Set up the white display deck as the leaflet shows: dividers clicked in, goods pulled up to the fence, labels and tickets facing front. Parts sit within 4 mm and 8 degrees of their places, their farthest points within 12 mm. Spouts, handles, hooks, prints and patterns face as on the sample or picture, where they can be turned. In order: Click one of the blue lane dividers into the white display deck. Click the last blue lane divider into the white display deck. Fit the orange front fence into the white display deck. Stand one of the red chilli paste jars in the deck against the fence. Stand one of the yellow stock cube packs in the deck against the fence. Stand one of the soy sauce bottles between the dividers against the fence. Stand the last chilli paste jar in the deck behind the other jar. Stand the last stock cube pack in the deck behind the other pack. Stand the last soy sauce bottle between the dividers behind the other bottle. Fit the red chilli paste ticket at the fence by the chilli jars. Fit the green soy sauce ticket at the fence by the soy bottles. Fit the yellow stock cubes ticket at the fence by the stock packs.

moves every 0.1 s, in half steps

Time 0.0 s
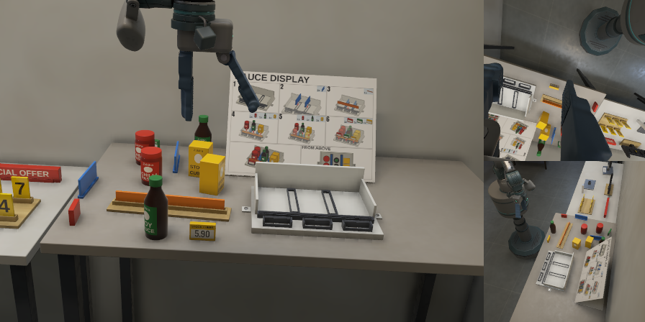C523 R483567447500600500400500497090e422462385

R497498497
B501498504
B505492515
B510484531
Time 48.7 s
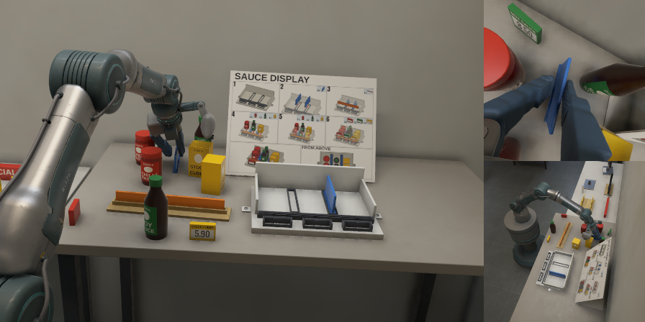C523 R461639588512585551598483505019e436558465

hold
R500494497500500500481
hold
hold
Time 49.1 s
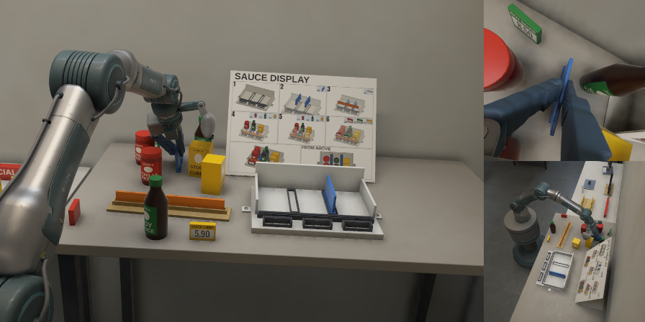C523 R461639588512585551598483505005e436558465

hold
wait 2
R500476497
R500452497
R500422497
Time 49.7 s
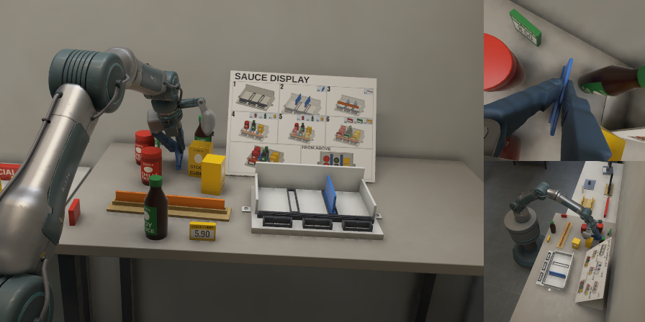C523 R461635588512585551598483505005e436557464

R500408494
R505392491
R513386487502500501500
R528388476500500503500
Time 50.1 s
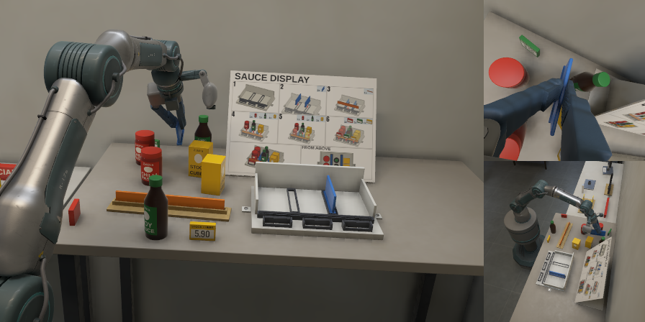C523 R462615587512585551598483505005e436553461

R544400466500500503500
R561418452500500503500
R576440441500502506500
R586462431500502506500
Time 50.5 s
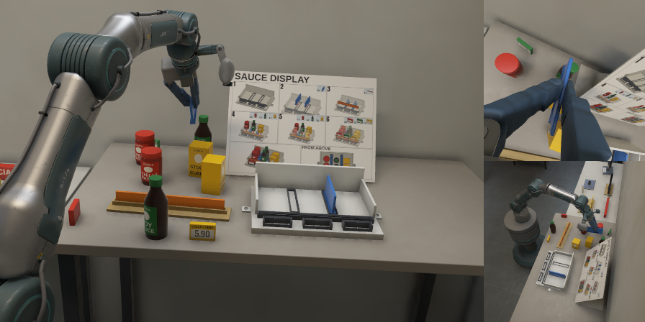C523 R473599579510585551599486505005e441548454

R590478430500504506500
R590492427499504504500
R592498428498502506500
R592504428498502506500
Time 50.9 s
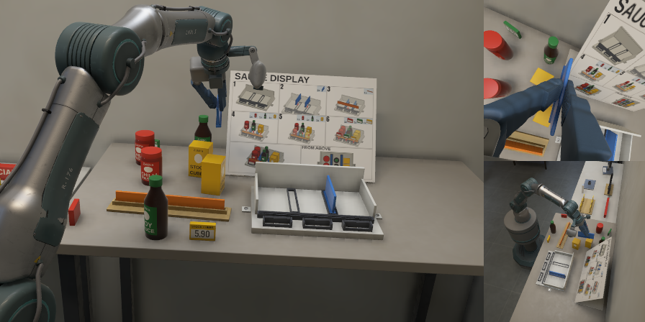C523 R491597565507586551599490503005e448543445

R592508428500502506500
R589514428500502506500
R592514428499502504500
R590520430499504504500
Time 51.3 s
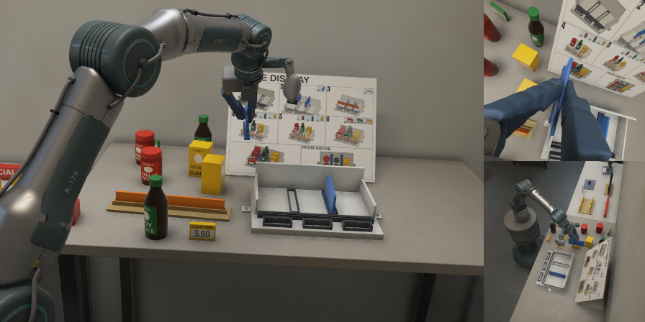C523 R508599553504586551600494502005e455542439

R590526430499504504500
R588532430499502504500
R585538433499502504500
R578552438499502504500
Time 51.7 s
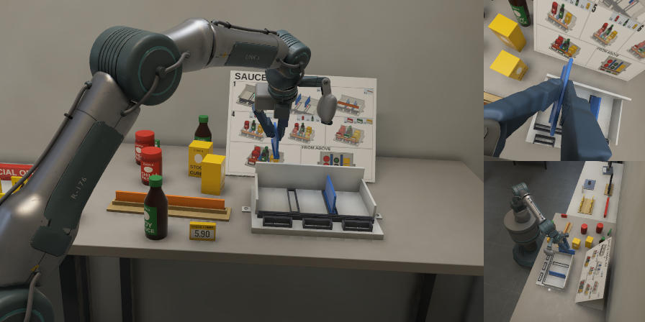C523 R528606538502586551600498500005e464543435

R569564446499502504500
R549576460500502503500
R528580476
R510570488
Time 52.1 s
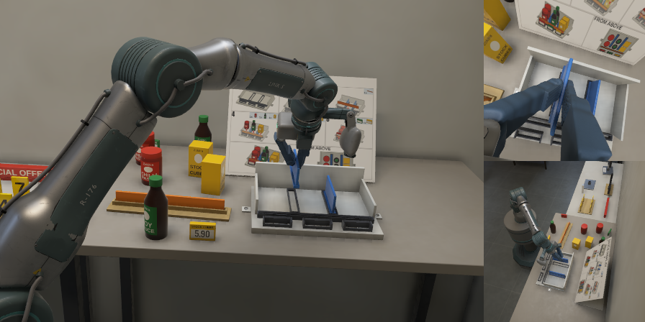C523 R539621530500586551600501499005e471547433

R502550494
R500524497
R498508496
hold
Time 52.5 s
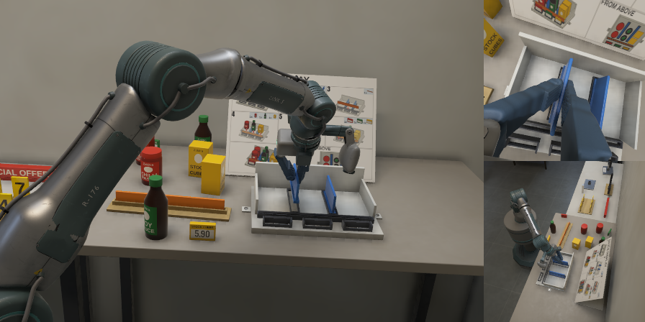C523 R539628530500586551600500499005e472548434

hold
hold
R498508499
R498518499
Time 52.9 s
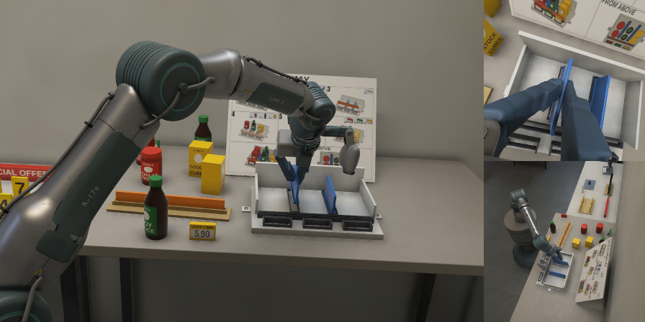C523 R539630530501586550600500499005e472548434

R498522499
R500516497
R500514497
R500512497
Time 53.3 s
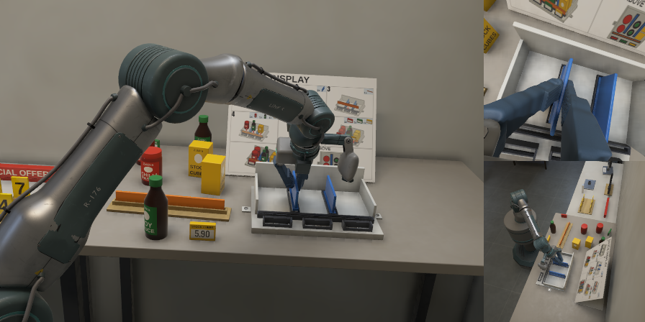C523 R539634530501586550600500499005e473549435

R498514499
R500514497
R500516497
R500522497
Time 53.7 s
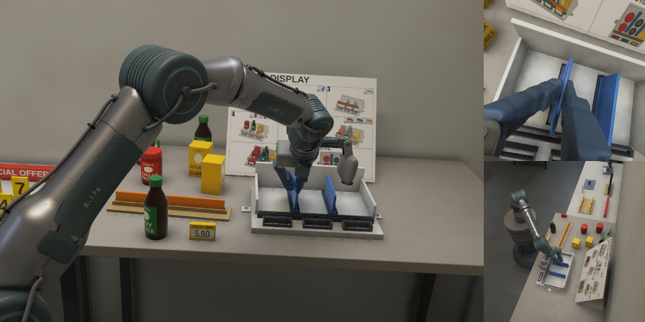C523 R539635530501586551600500499005e473550435

R500526497499500502500
R500528497
hold
hold
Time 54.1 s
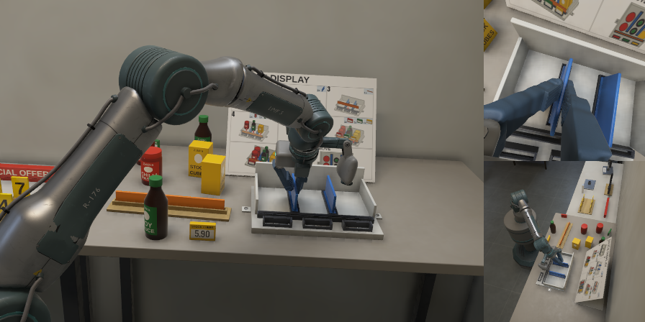C523 R539635530501586551600500499005e473550436

R500514497
R500504497
R500496497
R500490497
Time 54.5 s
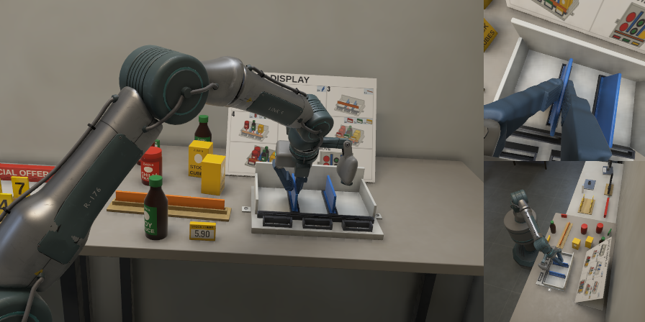C523 R539635530500586551600500499005e473550435

R501488496
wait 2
R501490496500500500511
R503494497
R505494497
